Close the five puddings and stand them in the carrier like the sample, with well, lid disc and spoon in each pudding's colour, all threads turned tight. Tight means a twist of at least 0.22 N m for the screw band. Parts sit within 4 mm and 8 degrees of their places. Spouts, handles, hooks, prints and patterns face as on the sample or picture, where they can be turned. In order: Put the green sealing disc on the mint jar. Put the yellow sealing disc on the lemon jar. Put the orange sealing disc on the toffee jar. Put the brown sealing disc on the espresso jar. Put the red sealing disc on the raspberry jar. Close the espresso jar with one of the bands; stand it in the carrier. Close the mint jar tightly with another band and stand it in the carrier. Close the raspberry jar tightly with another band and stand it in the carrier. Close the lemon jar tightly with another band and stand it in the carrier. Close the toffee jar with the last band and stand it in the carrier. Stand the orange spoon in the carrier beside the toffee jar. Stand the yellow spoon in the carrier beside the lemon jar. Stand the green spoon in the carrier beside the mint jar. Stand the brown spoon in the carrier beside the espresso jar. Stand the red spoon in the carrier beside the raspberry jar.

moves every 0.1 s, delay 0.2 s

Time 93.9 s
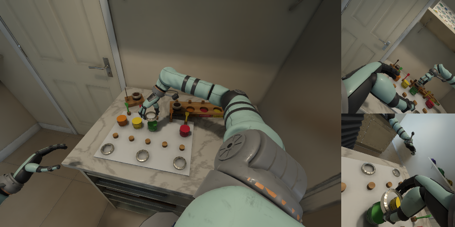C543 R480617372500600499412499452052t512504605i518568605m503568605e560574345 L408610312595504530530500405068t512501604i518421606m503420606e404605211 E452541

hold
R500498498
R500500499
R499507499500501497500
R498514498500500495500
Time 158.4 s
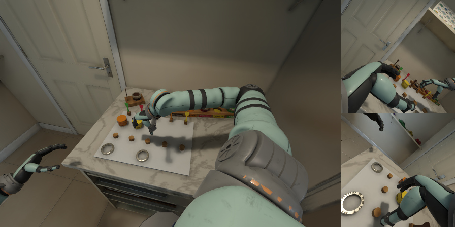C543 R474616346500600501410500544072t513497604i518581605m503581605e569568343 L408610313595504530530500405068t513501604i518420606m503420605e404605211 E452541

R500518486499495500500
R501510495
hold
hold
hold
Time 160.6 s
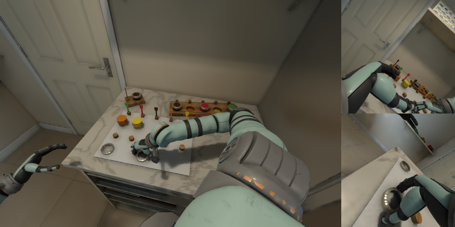C543 R473642333500600500405500533065t513500605i518577605m503578605e568587337 L408610313595504530530500405068t513501604i518420606m503420605e404605211 E452541

Rt500505500m500495500
Rt500504500i500495500m500495500
Rt499500500i499500500m500499500
Rt500506500i500496500m500499500
Rt500514500i500493500m500497500
Rt501519498i500489499m500495499
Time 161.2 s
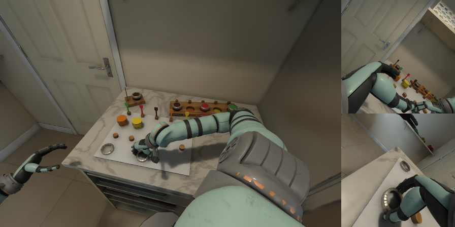C543 R473642333500600500406500533055t513504605i518572605m503572605e568587337 L408610313595504530530500405068t513501604i518420606m503420605e404605211 E452541

Rt501517499
Rt501517498i499488499m500493499
hold
hold
R500491499
R500482499500499500500
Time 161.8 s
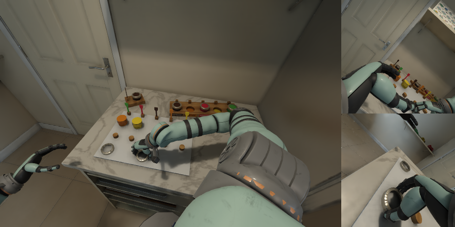C543 R473642333500600500406500533052t513507605i518572605m503571605e568587337 L408610313595504530530500405068t513501604i518420606m503420605e404605211 E452541

R499468502500493500500
R498456507500487500500
R495453517500482500500
R491457528500478500500e493462513
R488467540500475500500e486479510
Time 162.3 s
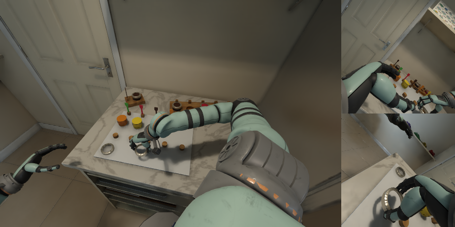C543 R473629335500600500403500523052t513507605i518572605m503571605e568576341 L408610313595504530530500405068t513501604i518420606m503420605e404605211 E452541

R486478548500474500500e479496509
R484488552500475500500
R484496551500475500500
R485500548500478500500
R486503544500482500500
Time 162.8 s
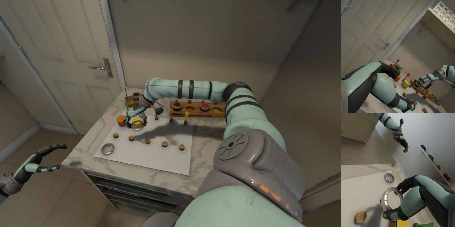C543 R466615358501600500402501478052t513507605i518572605m503571605e558567347 L408610313595504530530500405068t513501604i518420606m503420605e404605211 E452541

R491505530501488500500
R495506515502494500500
R498503506
hold
R501499498
